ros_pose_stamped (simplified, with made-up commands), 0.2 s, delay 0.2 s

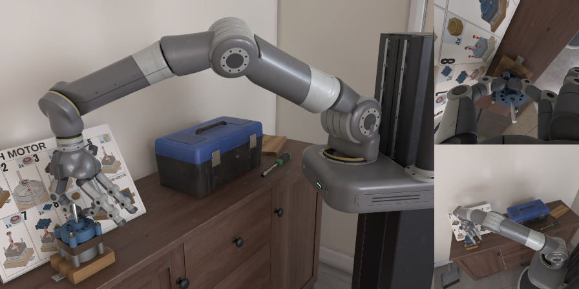R 756 64 113, 0 0 -100, -95 33 0, 3, tips 0 -15 159, 30 122 159, 0 11 161, -30 123 159. Base. Camera 473 915 555, -7 -95 -31, -100 8 -3
pose: {position: {x: 0.7560, y: 0.0635, z: 0.1133}, orientation: {x: 0.581, y: -0.814, z: -0.001, w: 0.001}}
gripper: {position: 0.0029}
thumb: {thumb_x: 0.0000, thumb_y: -0.0147, thumb_z: 0.1590}
index: {index_x: 0.0303, index_y: 0.1223, index_z: 0.1592}
middle: {middle_x: 0.0000, middle_y: 0.0115, middle_z: 0.1610}
ring: {ring_x: -0.0303, ring_y: 0.1227, ring_z: 0.1587}
base: {forward: 0.0000, left: 0.0000, turn_left: 0.000}

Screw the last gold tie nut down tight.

pose: {position: {x: 0.7559, y: 0.0629, z: 0.1123}, orientation: {x: 0.854, y: -0.520, z: -0.001, w: 0.002}}
gripper: {position: 0.0000}
thumb: {thumb_x: 0.0000, thumb_y: -0.0103, thumb_z: 0.1580}
index: {index_x: 0.0303, index_y: 0.1244, index_z: 0.1567}
middle: {middle_x: 0.0000, middle_y: 0.0076, middle_z: 0.1600}
ring: {ring_x: -0.0303, ring_y: 0.1241, ring_z: 0.1574}
